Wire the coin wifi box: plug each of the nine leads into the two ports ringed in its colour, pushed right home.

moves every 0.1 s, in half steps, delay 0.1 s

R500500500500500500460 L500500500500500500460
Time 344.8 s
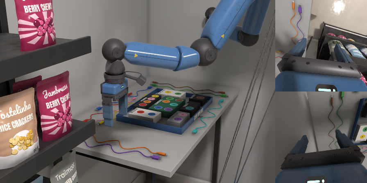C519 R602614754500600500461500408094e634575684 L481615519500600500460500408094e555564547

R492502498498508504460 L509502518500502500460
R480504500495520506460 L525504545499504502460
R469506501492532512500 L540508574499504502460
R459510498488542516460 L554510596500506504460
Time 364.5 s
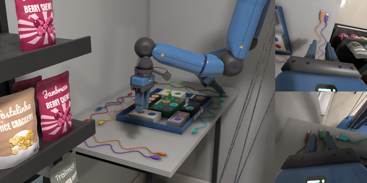C519 R614659710572569497495501400033e630579673 L502620555495600500452497412032e583578563

R504514500
hold
hold
R501500498
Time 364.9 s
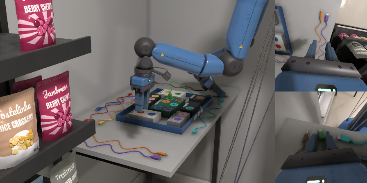C519 R615661711574567497495500400033e626578675 L502620555495600500452497412032e583578563

R501502498500502500467
hold
hold
hold
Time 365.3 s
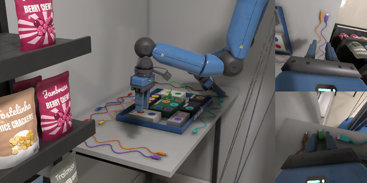C519 R615662710574567496494500400033e626578675 L502620555495600500452497412032e583578563

hold
hold
hold
hold
R498484499499500502500
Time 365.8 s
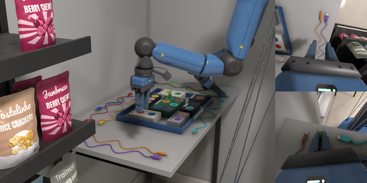C519 R615662710574567496494500400014e626578675 L502620555495600500452497412032e583578563

R491466500497498507500
R473456501489490519500
R456450499482482529500
R442454497479478536500
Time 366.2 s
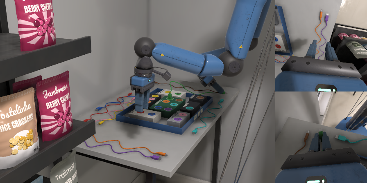C519 R613657710571570496496498400014e631579672 L502620555495600500452497412032e583578563

R430460494477476540500
R425462491474474541500
R421464489474474541500
R421462489474476541500
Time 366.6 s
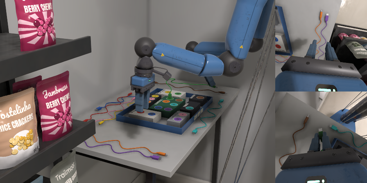C519 R597646709546589492520481404014e635580669 L502620555495600500452497412032e583578563

R421460489474476541500
R425458489474474541500
R429456486474474541500
R429458486476474542500
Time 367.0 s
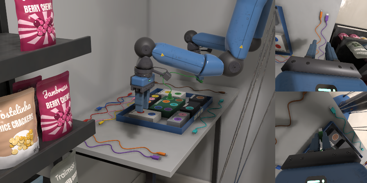C519 R579637707519596480546473415014e633579671 L502620555495600500452497412032e583578563

R431460487476474542500
R433468486476474542500
R434478485476474542500
R441504479475474544500
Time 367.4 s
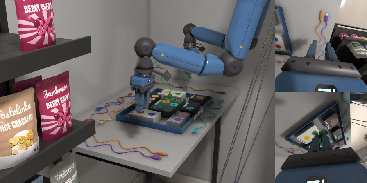C519 R566629704497594466567477430014e630578675 L502620555495600500452497412032e583578563

R447532477478476543500
R465556481481480540500
R482566487486484535500
R494560493492492523500
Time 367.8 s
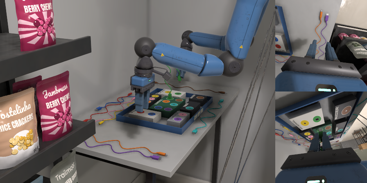C519 R552634699475580445586493450014e627577678 L502620555495600500452497412032e583578563

R499546497
R501524498499500502500
hold
hold
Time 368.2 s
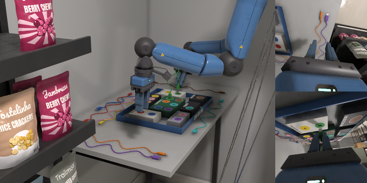C519 R551644698469574441588500453014e626577680 L502620555495600500452497412032e583578563

hold
hold
hold
hold
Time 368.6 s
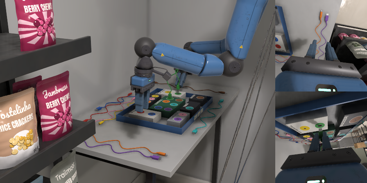C519 R551644698468574441588500453014e626577680 L502620555495600500452497412032e583578563

R500500500
hold
R500506500
R502516501
